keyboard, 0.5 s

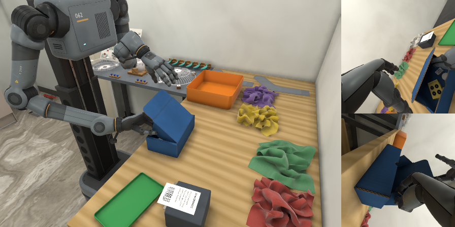R -86 537 675, 85 23 -47, 52 -21 83, 0, tips 17 44 121, 24 57 124, 6 59 124, -14 60 121. L -52 388 840, 40 92 0, -60 26 75, 96, tips 17 13 122, 29 -106 123, 6 -107 125, -18 -107 121. Base. Camera 639, -2 55 83, 100 4 0

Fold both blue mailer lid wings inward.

R> a1 f1 s2 thumb -6 -21 9 index 1 16 6 middle 0 4 2 ring 0 3 0 L> d11 f12 s57 k9 q15 j5
